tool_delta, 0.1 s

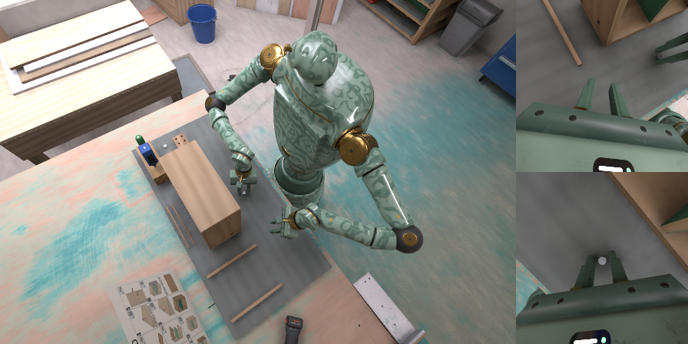R -19 1153 476, 2 94 -34, -100 -1 -6, 26. L 100 1076 301, -57 82 6, 10 0 99, 27. Base. Camera 1183, 3 89 45, 100 -4 0

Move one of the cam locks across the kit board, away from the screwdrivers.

R500501499500500500507 L500500500 B500500500
